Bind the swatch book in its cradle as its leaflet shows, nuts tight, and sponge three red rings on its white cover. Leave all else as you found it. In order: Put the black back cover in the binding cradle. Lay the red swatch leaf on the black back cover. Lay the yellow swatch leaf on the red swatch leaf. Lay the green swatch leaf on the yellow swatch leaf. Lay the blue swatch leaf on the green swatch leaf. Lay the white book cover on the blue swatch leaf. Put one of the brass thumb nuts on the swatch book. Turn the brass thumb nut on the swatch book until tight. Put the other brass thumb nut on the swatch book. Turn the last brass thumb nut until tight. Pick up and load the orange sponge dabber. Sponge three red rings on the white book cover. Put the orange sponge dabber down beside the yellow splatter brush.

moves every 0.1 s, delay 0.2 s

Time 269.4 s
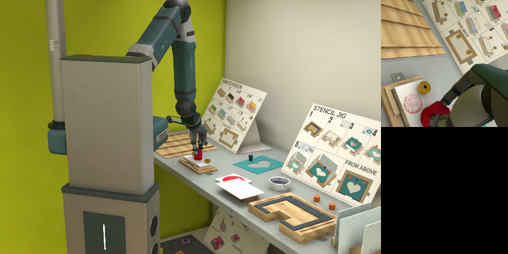C516 R509652706500600500556500583004t515532625i515560626m506543573e487512666

R543494481500512500500
R546498477500513500500
R542499468499513500500
R535499459499513500500
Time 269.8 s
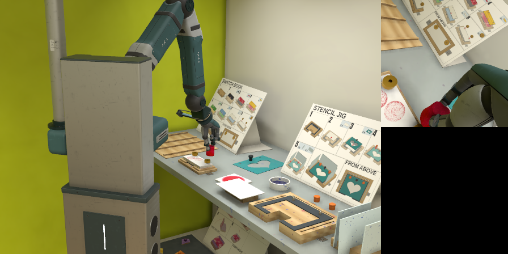C516 R525648698499600500569500572004t515532625i515560626m506543573e493510658

R525500452500513499500
R516500448500513499500
R509500446500513499500
R506500447499512500500
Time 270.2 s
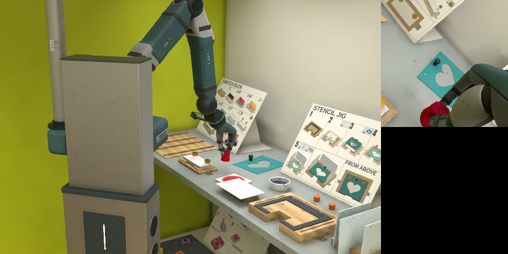C516 R536648679500600500582500557004t515532625i515560626m506543573e499509648

R505500456499510500500
R503500468499508500500
R502501482
hold
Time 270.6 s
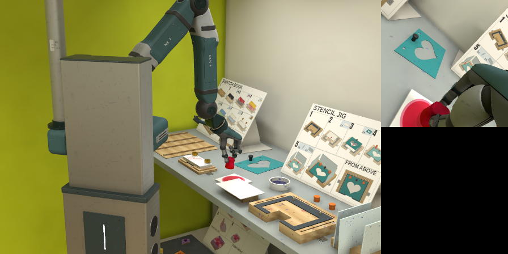C516 R537647661499600500590500544004t515532625i515560626m506543573e503507640

R501500497
hold
hold
R500500500
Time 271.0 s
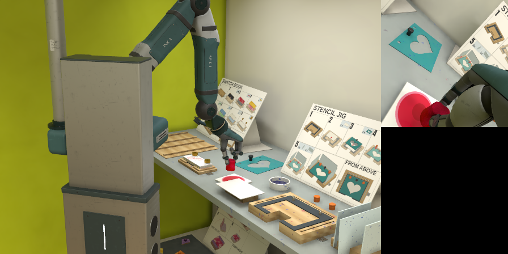C516 R537648659500600499590501543004t515532625i515560626m506543573e503507639

R502504504
R505512510501499499500
R506519511501498499500
R504523508
R501520505
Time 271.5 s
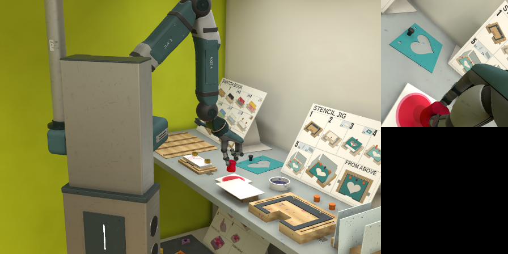C516 R539651662500600500590500544004t515532625i515560626m506543573e507512642

R500516503
R500512501
R500511500
R500508500
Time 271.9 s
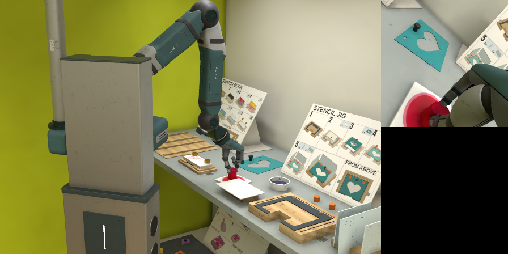C516 R540659664500600501589500545004t515532625i515560626m506543573e512519646

hold
hold
hold
R499489500
